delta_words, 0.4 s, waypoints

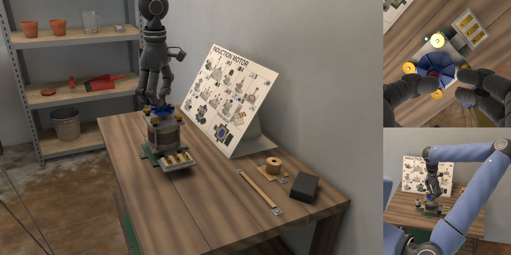R -95 350 823, 0 100 1, -38 1 -92, 22, tips 0 -22 158, 15 22 160, -15 22 161. Base. Camera 542, 0 47 88, 100 0 0

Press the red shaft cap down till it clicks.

R right 1 up 11 tipnear 1 open 10t500491508i500500500m500500500 B500500500
